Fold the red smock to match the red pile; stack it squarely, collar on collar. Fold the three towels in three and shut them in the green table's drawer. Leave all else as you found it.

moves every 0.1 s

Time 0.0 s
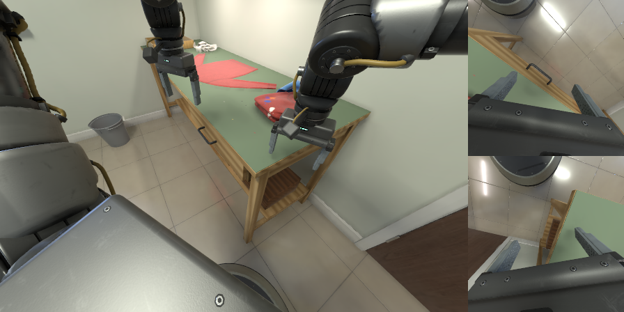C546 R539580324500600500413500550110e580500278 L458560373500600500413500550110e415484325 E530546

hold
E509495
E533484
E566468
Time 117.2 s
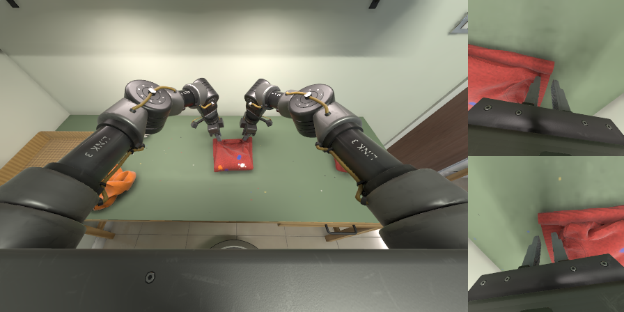C554 R512654392480598510506511401023e548564330 L480654390518598506492495600022e445562331 E500554

R500501511507501500500 L499501512507499500500
R500499511507500500500 L499499512506499500500
R503491506506501500500 L496491508506499500500
R506481502504500501500 L496481504505500499500
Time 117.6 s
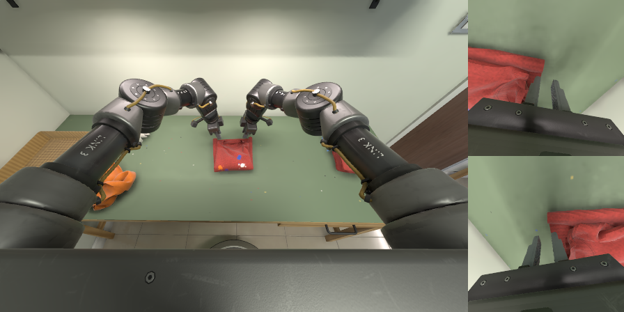C554 R513653395481596518505519402023e552563330 L480653393518597514491488599022e442562331 E500554

R508474498503500501500 L494474501506500499500e469473504
R509473496503499501505 L493473497505501499507e470474503
R515476488502496500500 L485475487503506499500
R523479480500492500511 L477476478501512500514
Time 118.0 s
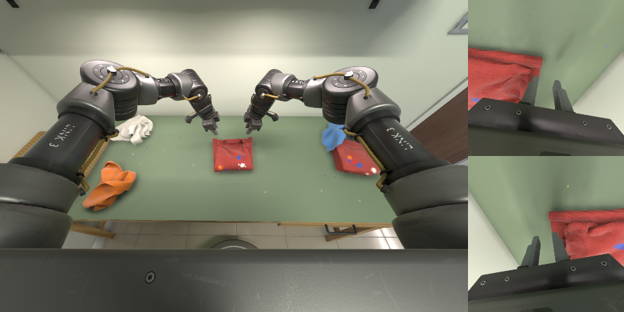C554 R518643392479596521508523403032e565555332 L475643391520596519496482598036e429552332 E500554

R528482475499489499500 L471477471499515500500
R528482474499487499505 L471477469499516500507
R528482473499487499500 L470478468499516500500
R528482473498488500506 L470478469499516501507
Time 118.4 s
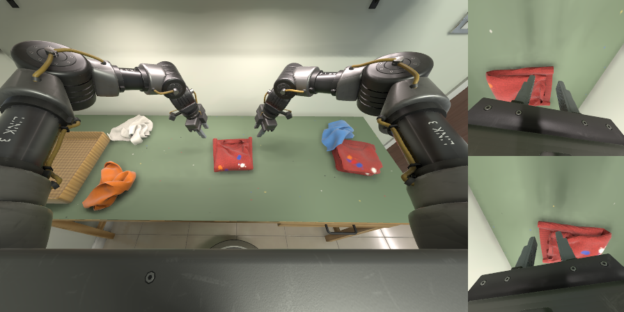C554 R529636382477596516524522406044e583547330 L464634379523596514516482597050e411542329 E500554

R528482473498488500500 L470478469499516501500e465475486
R528483474498488499506 L473479471499516501500
R529483474498487499500e532480487 L482486480499511500500
R526483476499488499500e528481487 L491494491
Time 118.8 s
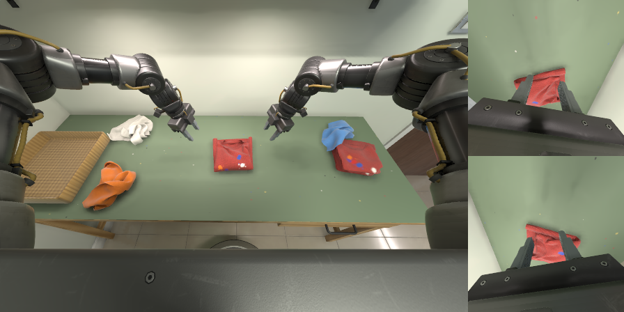C554 R540629372476596511540520410050e597540326 L455627370525596510533482593050e398534324 E500554

R517489484e518487491
R508496493499497500500
hold
hold
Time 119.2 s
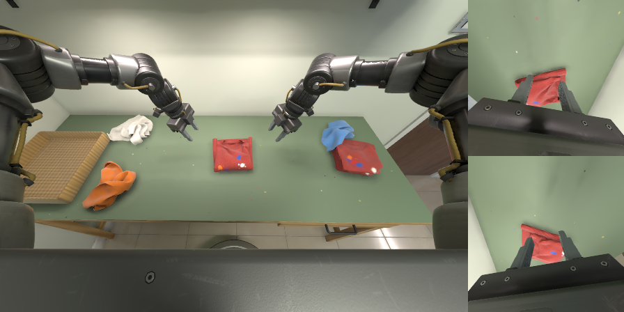C554 R543627369476597509544519412050e602537323 L455627370525597509533483593050e397533324 E500554

R499500500
hold
R503500500500499499500
R518498504501494497500 L501500500
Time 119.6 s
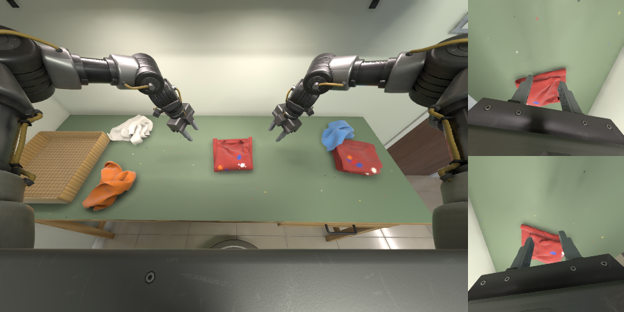C554 R543627369476597509545519413050e601537323 L455627370525597509533483593050e398533324 E500554

R533496507502489495500
R545494509503486494500
R547494508503486493500
R547494508502485492500
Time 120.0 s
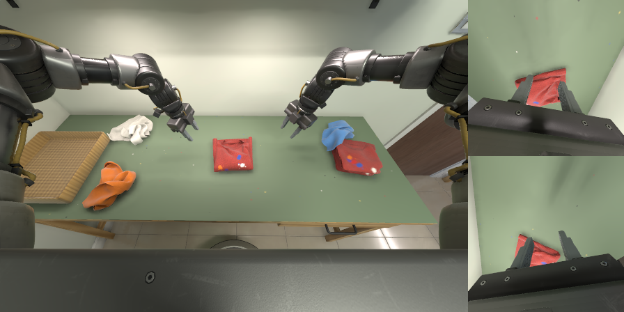C554 R560625373483598509561518423050e606533321 L455627370525597509533483593050e398534324 E500554

R546494509502485492500
R546494509502485492500
R546494509503485493500e511496493
R546494508503485493500e512499493
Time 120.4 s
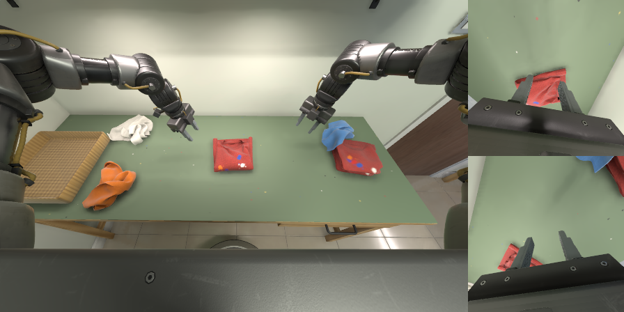C554 R578623376491599509577513438050e609530318 L455627370525597509533483593050e398533324 E500554

R546495508503485493500e512503494
R546494509503485492500e511502494
R546494509503485492500e511504494
R545494509503485492500e510503494
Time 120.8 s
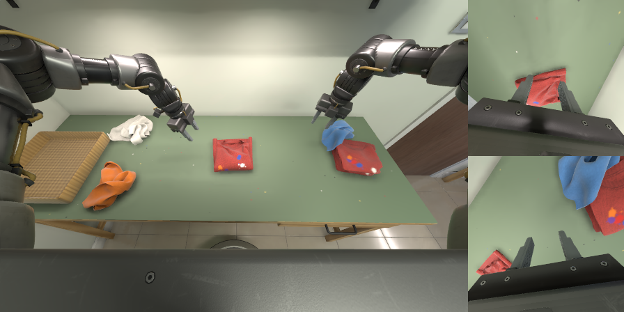C554 R596620379499599512589507455050e614531316 L455627370525597509533483593050e398533324 E500554

R543495508503487493500e510505495
R529497505502491495500e506505498
Re503502499
R501500500
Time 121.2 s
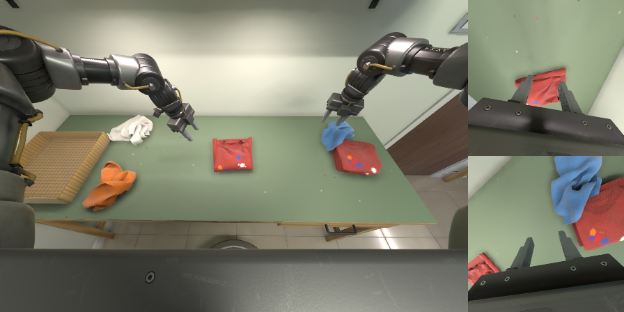C554 R605620381503599514594502465050e616533314 L455627370524597509533483593050e397534324 E500554

hold
hold
hold
R503506499500507500505
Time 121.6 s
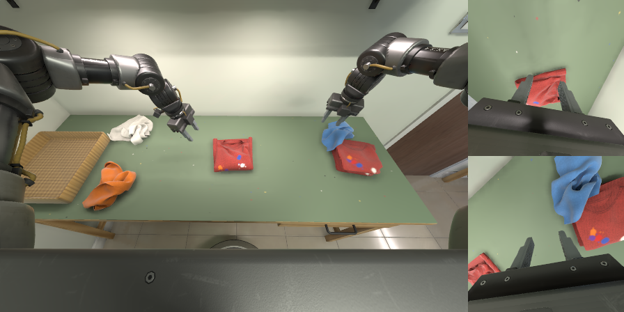C554 R605620381503599514594502465050e617533314 L455627370525597509533483593050e398534324 E500554

R505512498500514499510
R506515497500518499500
R505515498500519498500
R506515498501519498500
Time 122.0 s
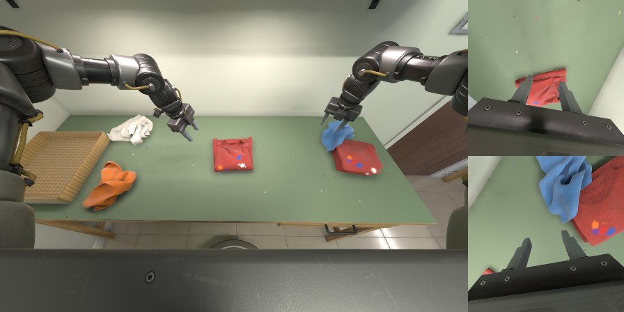C554 R607625380508599513582501443060e617536315 L455627370525597509533483593050e398534324 E500554

R506515498501519498500
R506515497501518499500
R506516497500518499500
R506516497500519499500
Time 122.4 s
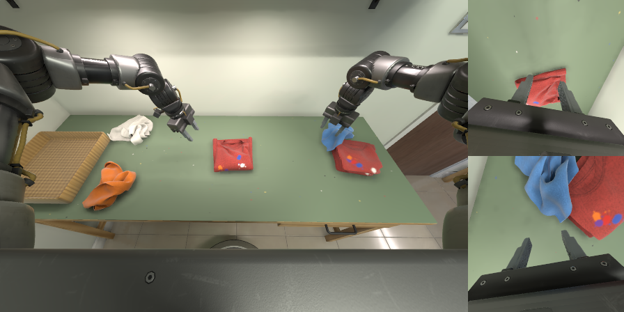C554 R610631379512599511566500425060e616541316 L455627370525597509533483593050e398534324 E500554

R506515498500519498500
R506515497501518498500
R506515497501518498500
R506515497501519499500
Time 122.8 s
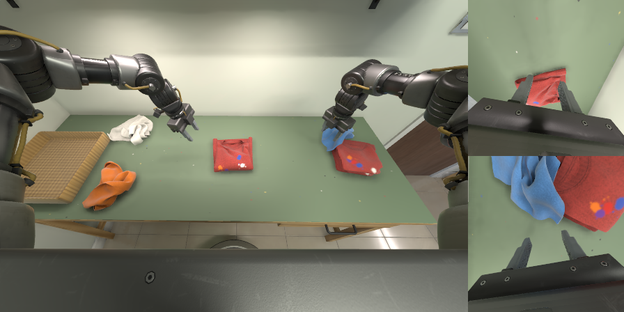C554 R612637378517598508545500411060e614546318 L455627370525597509533483593050e398534324 E500554

R506515498500519499500
R506515497500518499500
R505516497500518498500
R506515497501519498500
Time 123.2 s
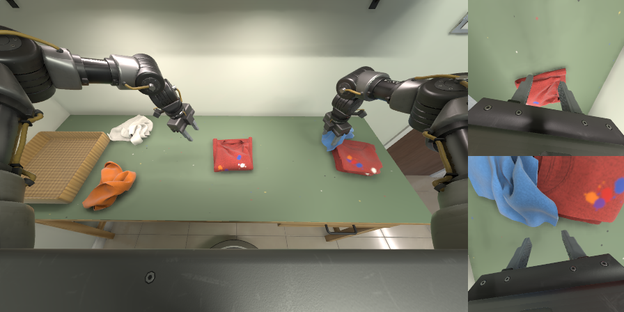C554 R614643377520598504522499402060e611551320 L455627370525597509533483593050e398534324 E500554

R506515497501519498500
R507515497501519499500
R506516498500517499500
R506517499500511499500
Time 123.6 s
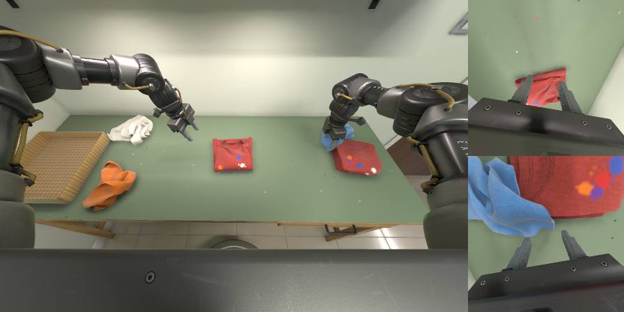C554 R617650376522598499497500400060e607557322 L455627370524597509533483593050e398534324 E500554

R506519499
R506520500
R506519500
R505515500
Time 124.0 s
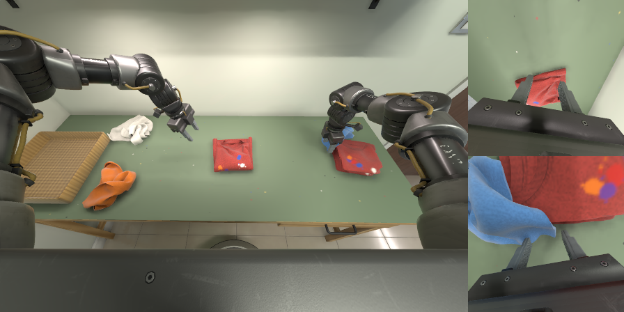C554 R619657376523597499496500400060e604563322 L455627370525597509533483593050e398534324 E500554

R503511500
R501508500
R500507500
R500504500
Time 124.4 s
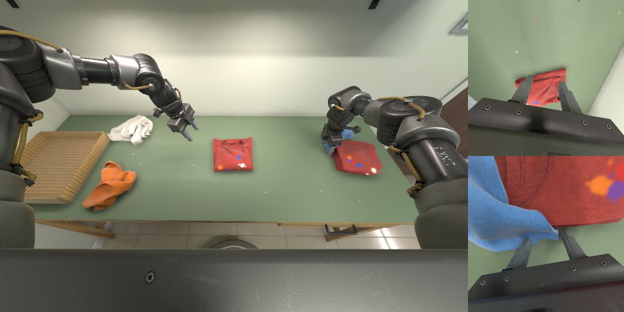C554 R620660377523597499496500400060e603566323 L455627370525597509533483593050e398534324 E500554

hold
hold
hold
R500502500500500500492
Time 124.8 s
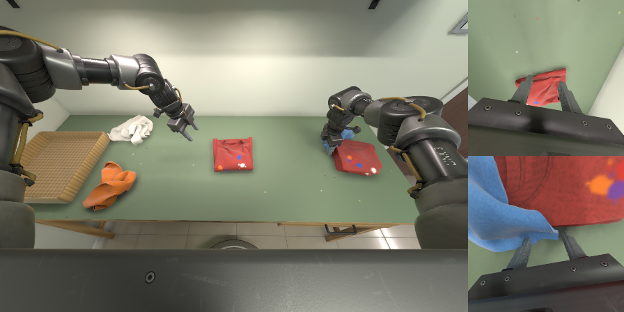C554 R620660377523597500496501400060e604566323 L455627370525597509533483593050e398534324 E500554

R500502501500500500485
R500502502
R500502501499500500483
R500502500
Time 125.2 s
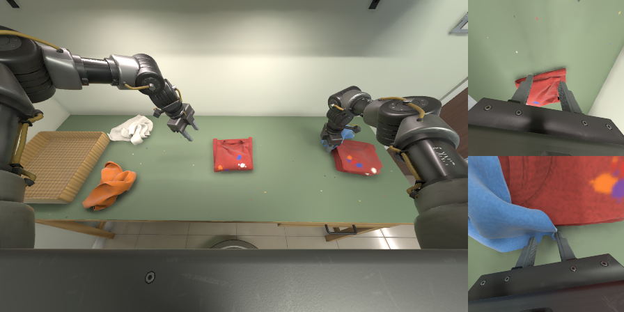C554 R620660378523597500496501400038e603566323 L455627370525597509533483593050e398534324 E500554

R500502500499500500492
hold
R501502500499500500492
R501502501
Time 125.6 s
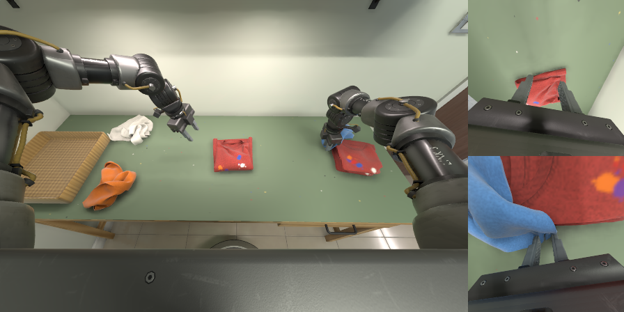C554 R620660378523597500496501400022e602566323 L455627370525597509533483593050e398534324 E500554

R501502501499500500492
hold
R501502500499500500494
R501502501
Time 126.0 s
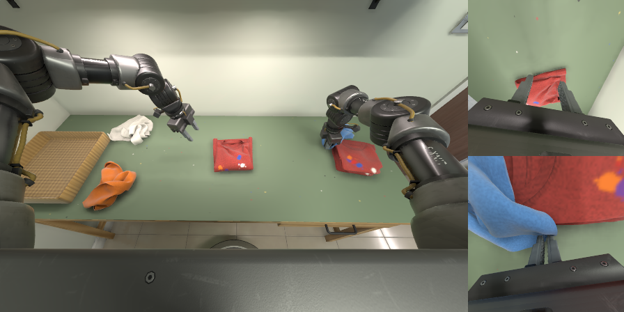C554 R620660379522597500496501400008e600567324 L455627370525597509533483593050e398534324 E500554

R501502501499500500495
hold
R500503501
hold
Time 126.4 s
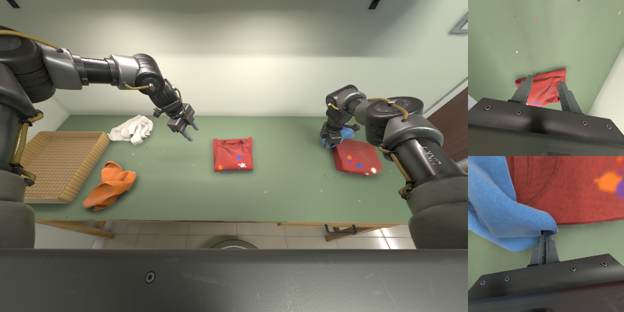C554 R620660379523597499496500400003e597568325 L455627370525597509533483593050e398534324 E500554

hold
hold
R500493505503500501500
R500482509506499501500
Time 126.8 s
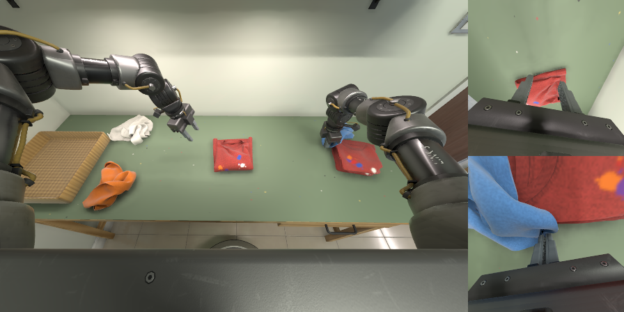C554 R620658380522597501496502400003e598567324 L455627370525597509533483593050e398534324 E500554

R500474512508499502500
R499472511509499502500
R497472512509499502500e523475492
R495474512508499502500e518480491
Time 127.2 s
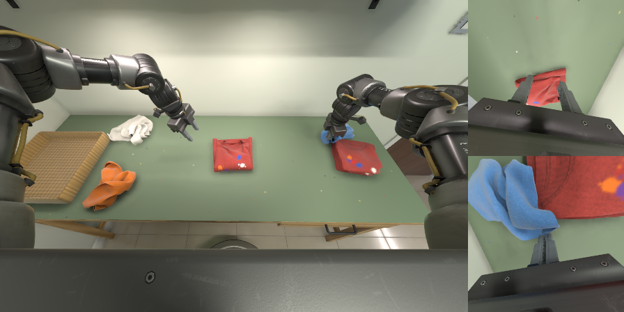C554 R619648385520597513497513401003e609558321 L455627370525597509533483593050e398534324 E500554

R492475514509496504500e519481491
R491476515510493504500e522486488
R488476516511491505500e521485488
R487478515510491505500e518491489
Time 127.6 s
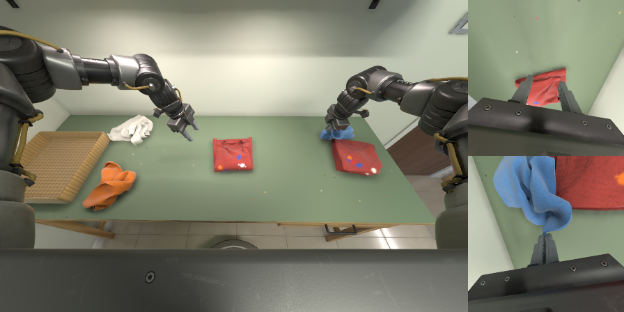C554 R615639391513596526505526404003e616552317 L455628370525597509533483593050e398534324 E500554

R486476516510491505500e516491489
R485478515510491504500e515493489
R482477515511491504500
R479478512510491504500
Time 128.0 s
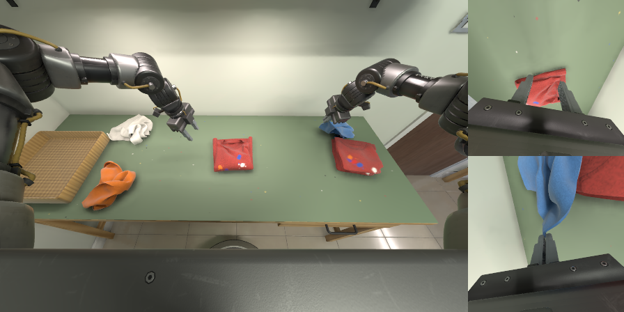C554 R609629396504592540514539409003e622548312 L455627370525597509533483593050e398533324 E500554

R473479508509489502500
R466479504507487498500
R459480501507485496500
R456481498506485496500
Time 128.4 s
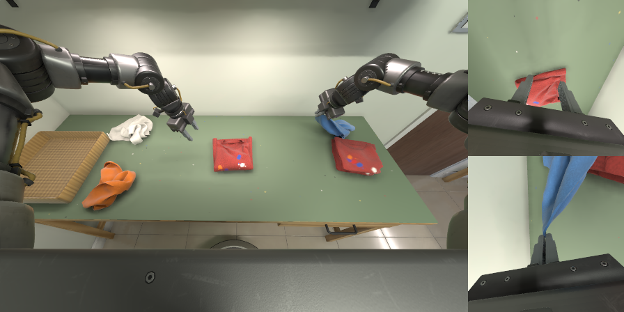C554 R595621398498587549531547417003e623545311 L455627370525597509533483593050e398533324 E500554

R455481497506485496500
R456480496506485496500e494488504
R458480493506485495500e494485503
R461480489506485495500
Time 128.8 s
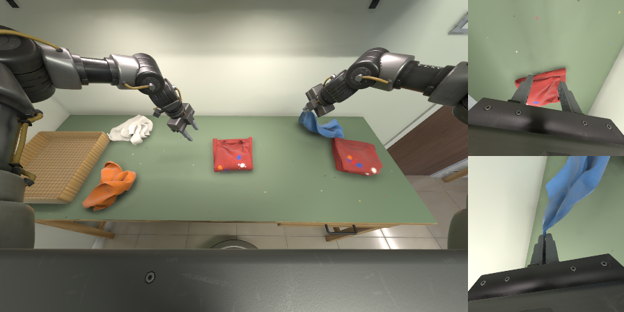C554 R578614396493583555549551429003e622541312 L455627370525597509533483593050e398533324 E500554

R468481480504486495500
R475480473503488494500
R482480466502489493500
R485479461501489493500
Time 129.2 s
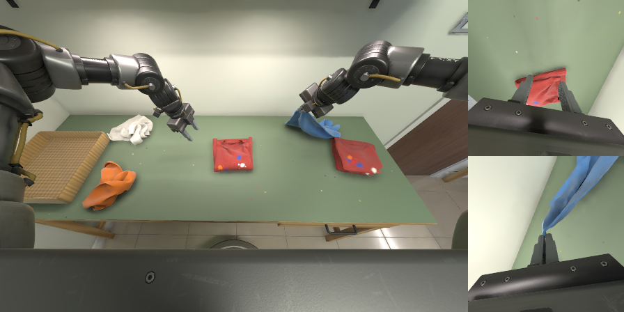C554 R569606385491581557564549441003e623535310 L455627370525597509533483593050e398533324 E500554

R487479459500489493500
R487479458500489492500
R488480459501490492500e500477493
R487480460501490492500e499474493
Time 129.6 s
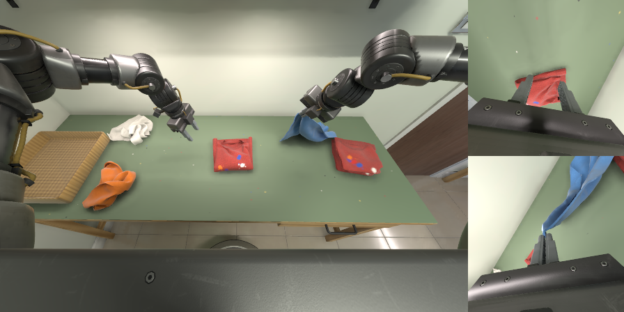C554 R564598369491581557576543452003e625528307 L455627370525597509533483593050e398534324 E500554

R488479461500490493500
R490478461500489493500
R493475465500490493500
R495474469500492494500e495468488
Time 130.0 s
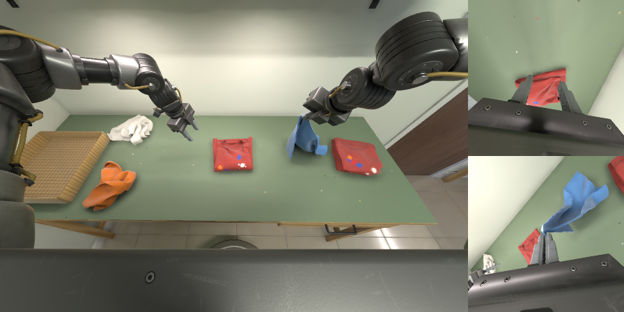C554 R560589355490582557586536463003e624519303 L455627370525597509533483593050e398534324 E500554

R497472472500493495500e495462483
R499470472500493495500
R499469473500493495500e499468478
R500472475500494495500e498468476
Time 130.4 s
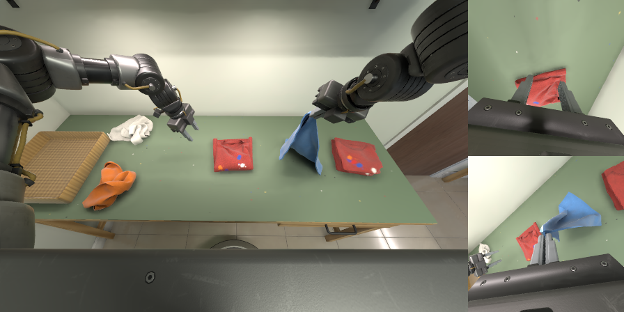C554 R560578344490582557591531471003e624506296 L455627370525597509533483593050e398534324 E500554

R500481484500496497500e497476482
hold
hold
hold
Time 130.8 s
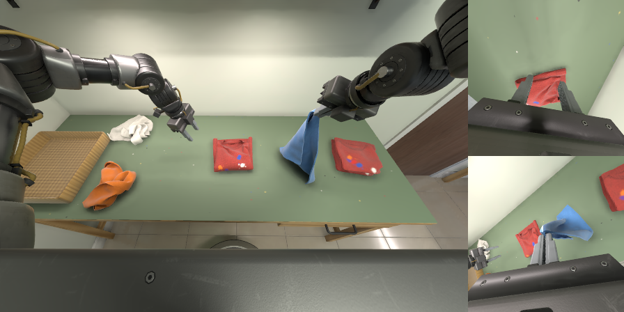C554 R560575342490582556592529474003e623499292 L455627370525597509533483593050e398534324 E500554

hold
hold
hold
hold
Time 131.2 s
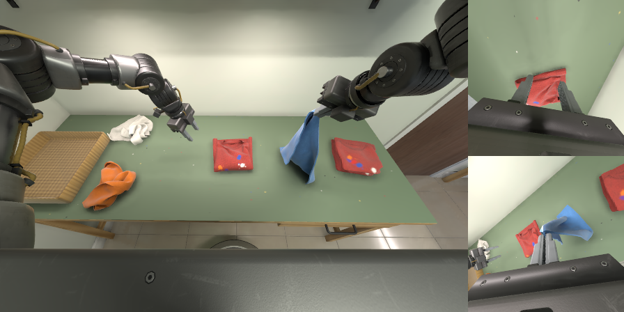C554 R560574342490582556592529474003e623500292 L455627370525597509533483593050e398534324 E500554

hold
hold
hold
hold
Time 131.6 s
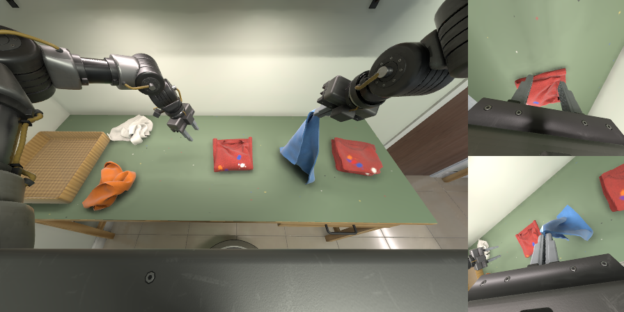C554 R560575342490582556592529473003e623500292 L455627370525597509533483593050e398534324 E500554

hold
hold
hold
hold
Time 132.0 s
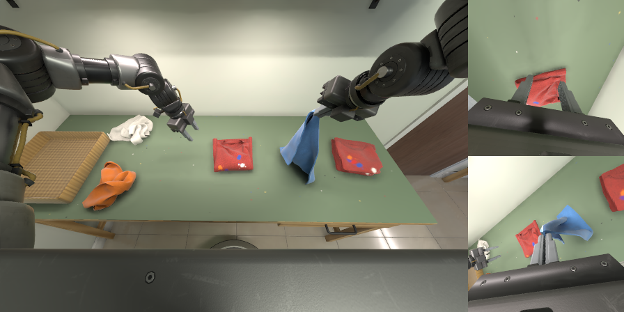C554 R560575342490582556592529473003e623500292 L455627370525597509533483593050e398534324 E500554

hold
hold
hold
hold
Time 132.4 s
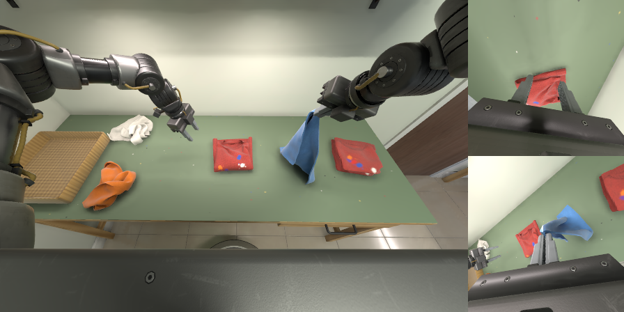C554 R560575342490582556592529473003e623500292 L455627370525597509533483593050e398534324 E500554

hold
hold
hold
hold
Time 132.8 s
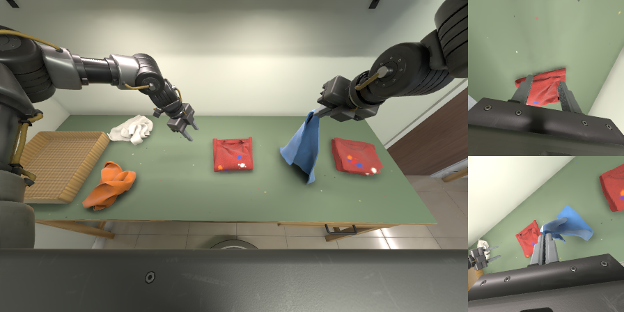C554 R560575342490582556592529473003e623500292 L455627370525597509533483593050e398534324 E500554

hold
hold
hold
hold
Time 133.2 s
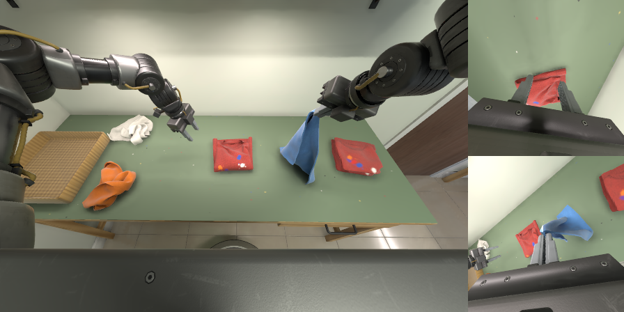C554 R560575342490582556592529473003e623500292 L455627370525597509533483593050e398534324 E500554

hold
hold
hold
hold
hold
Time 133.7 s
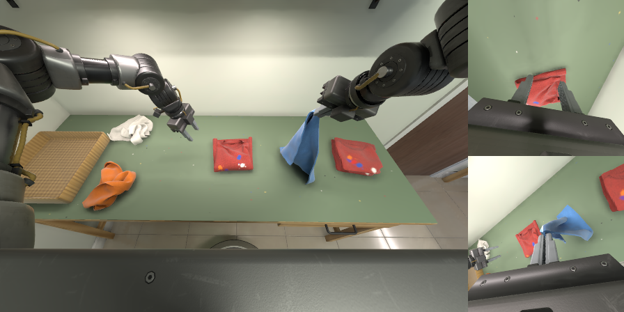C554 R560575342490582556592529473003e623500292 L455627370525597509533483593050e398534324 E500554

hold
hold
hold
hold
hold
